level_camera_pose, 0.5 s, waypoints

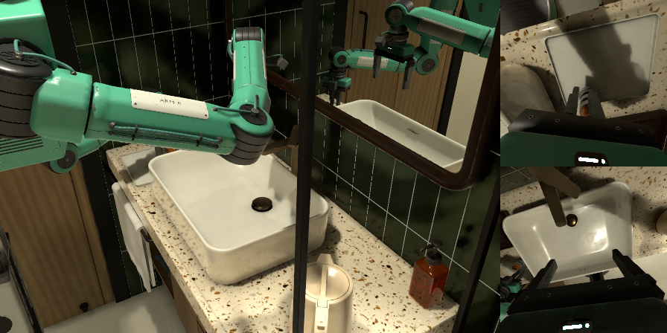R -14 568 1182, 0 100 0, 41 0 -91, 110. L -352 852 1495, 0 100 0, -10 0 99, 19. Base. Camera 1746, -1 52 85, 100 3 0
R497642545500600500541500409110 L412713624500600500490500599019 B500500500

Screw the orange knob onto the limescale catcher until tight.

R496642545 L411713624500600500583500555019
